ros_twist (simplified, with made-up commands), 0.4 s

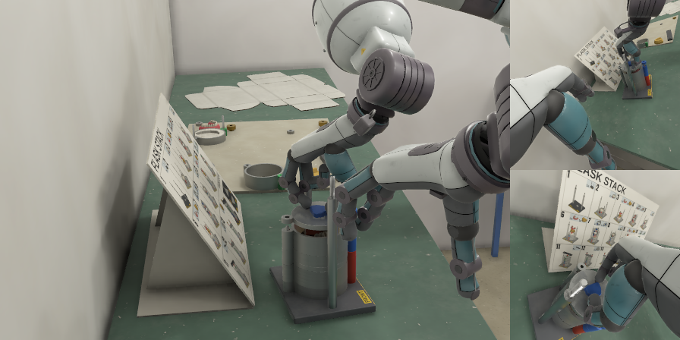R 606 144 152, 1 -1 -100, 80 -61 1, 13, tips 24 34 134, 26 79 136, 9 55 79. L 551 502 262, 3 -23 -97, -66 73 -19, 119, tips 22 14 152, 30 -130 154, 6 -130 154. Base. Camera 734 1163 620, -3 -93 -36, -100 4 -4

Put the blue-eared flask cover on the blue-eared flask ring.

right_twist: {linear: {x: 0.001, y: -0.001, z: -0.027}, angular: {x: 0.02, y: 0.00, z: 0.02}}
right_gripper: {position: 0.000}
right_thumb: {thumb_x: 0.000, thumb_y: 0.000, thumb_z: 0.000}
right_index: {index_x: 0.000, index_y: 0.000, index_z: 0.000}
right_middle: {middle_x: 0.000, middle_y: 0.000, middle_z: 0.000}
left_twist: {linear: {x: 0.000, y: 0.000, z: 0.000}, angular: {x: 0.00, y: 0.00, z: 0.00}}
left_gripper: {position: 0.119}
left_thumb: {thumb_x: 0.000, thumb_y: 0.000, thumb_z: 0.000}
left_index: {index_x: 0.000, index_y: 0.000, index_z: 0.000}
left_middle: {middle_x: 0.000, middle_y: 0.000, middle_z: 0.000}
cmd_vel: {linear: {x: 0.000, y: 0.000}, angular: {z: 0.000}}
